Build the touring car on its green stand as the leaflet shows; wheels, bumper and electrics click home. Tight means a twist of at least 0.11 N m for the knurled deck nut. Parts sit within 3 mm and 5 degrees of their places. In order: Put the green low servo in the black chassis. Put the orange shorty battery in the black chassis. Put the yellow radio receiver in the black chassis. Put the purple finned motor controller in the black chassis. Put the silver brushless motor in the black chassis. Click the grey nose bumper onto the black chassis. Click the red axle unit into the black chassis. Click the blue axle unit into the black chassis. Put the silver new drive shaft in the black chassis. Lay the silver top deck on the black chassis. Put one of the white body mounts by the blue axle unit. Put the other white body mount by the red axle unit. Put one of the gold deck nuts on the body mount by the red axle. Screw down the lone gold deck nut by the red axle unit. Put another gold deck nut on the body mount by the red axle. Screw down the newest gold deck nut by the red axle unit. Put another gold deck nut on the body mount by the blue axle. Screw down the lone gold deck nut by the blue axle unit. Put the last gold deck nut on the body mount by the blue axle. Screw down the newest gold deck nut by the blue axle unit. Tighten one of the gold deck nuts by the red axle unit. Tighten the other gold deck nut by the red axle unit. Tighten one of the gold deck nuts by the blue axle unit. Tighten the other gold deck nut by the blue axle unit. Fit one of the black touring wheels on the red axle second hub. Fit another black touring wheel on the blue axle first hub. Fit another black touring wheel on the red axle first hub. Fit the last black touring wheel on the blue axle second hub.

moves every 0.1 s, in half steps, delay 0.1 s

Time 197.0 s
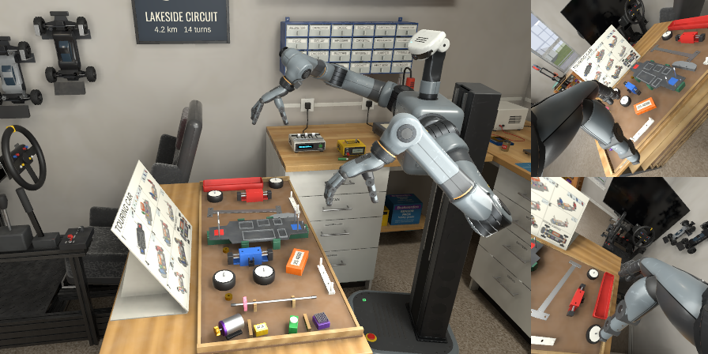C524 R501607603499600500400499509096t517487622i529606624m506607625r482607621e572577676 L554622477500600499599500490096t517513622i529394623m506393625r482393621e645632474

hold
B500500502
B500500508
B500500518
B500500528
R501500496 L503500496 B500500536
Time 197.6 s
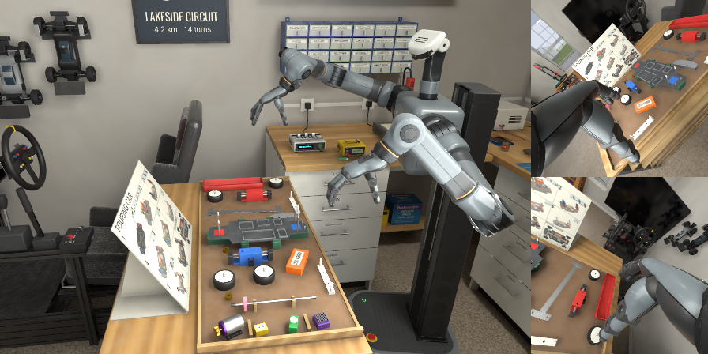C524 R501607600499600500400499507096t517487622i529606624m506607625r482607621e570577674 L557622476500600499600500492096t517513622i529394623m506393625r482393621e648632474

B500500543
B500500550
R500498498 B500500556
L502500500 B500500562
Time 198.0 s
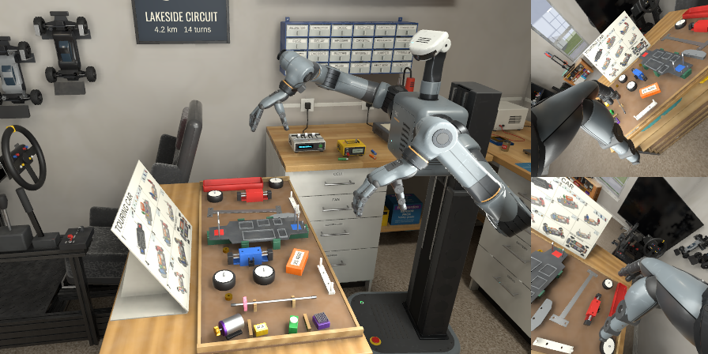C524 R501607580499600500400499495096t517487622i529606624m506607625r482607621e560577663 L572622464500600499600500504096t517513622i529394623m506393625r482393621e662632474

L502500498 B500500568
R502500498 B500500573
B500500577
L502500500 B500500580
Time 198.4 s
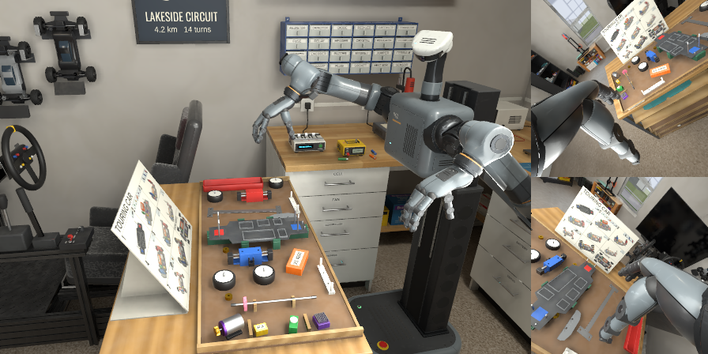C524 R507607550500600500403500475096t517487622i529606624m506607625r482607621e548577643 L599622451501600500597500524096t517513622i529394623m506393625r482393621e685633478

B500500583
B500500584
B500500585
B500500584
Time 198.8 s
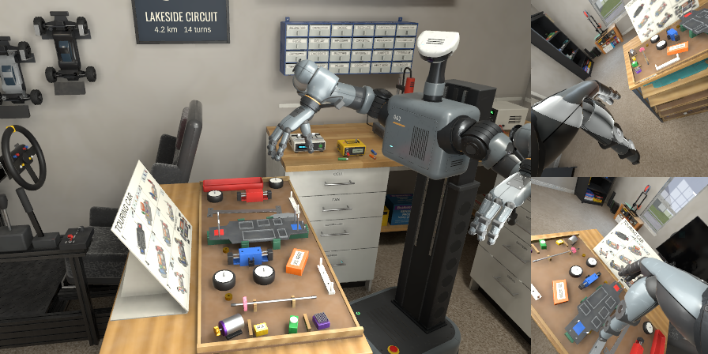C524 R521607516500600500412500452096t517487622i529606624m506607625r482607621e539577616 L635622442501600500588500547096t517513622i529394623m506393625r482393621e712633489

B500500582
B500500579
B500500576
B500500573
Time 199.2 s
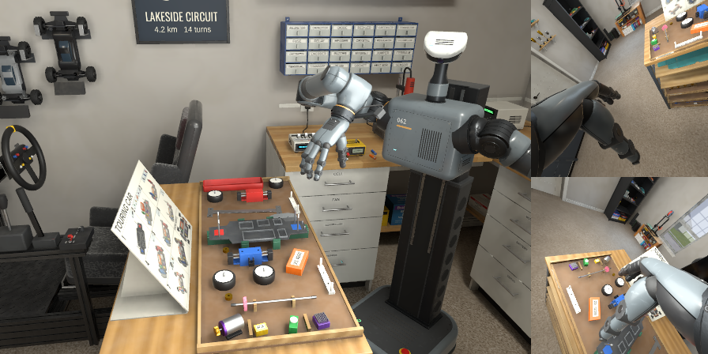C524 R543607486500600500426500433096t517487622i529606624m506607625r482607621e536577588 L672622442501600500575500567096t517513622i529394623m506393625r482393621e735633507

B500500568
B500500562
B500500555
L498498502 B500500548
